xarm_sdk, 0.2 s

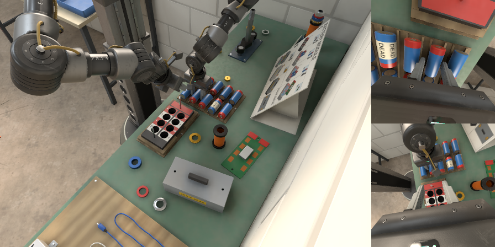R 380 -104 1013, -9 56 -83, 99 17 0, 46. L 349 30 826, 0 0 -100, -98 -19 0, 40. Base. Camera 894 -529 1708, -43 38 -82, 70 71 -4
right.set_servo_cartesian([379.8, -104.2, 1012.6, 179.7, -34.3, 99.8])
right.set_gripper_position(353)
left.set_servo_cartesian([349.5, 29.6, 825.9, 179.8, 0.0, -79.1])
left.set_gripper_position(311)
base.move(0.0, 0.0, 0.0)

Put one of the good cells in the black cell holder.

left.set_servo_cartesian([349.8, 29.4, 825.7, 179.8, -0.1, -79.1])
left.set_gripper_position(2)
base.move(0.2, 0.0, 0.0)
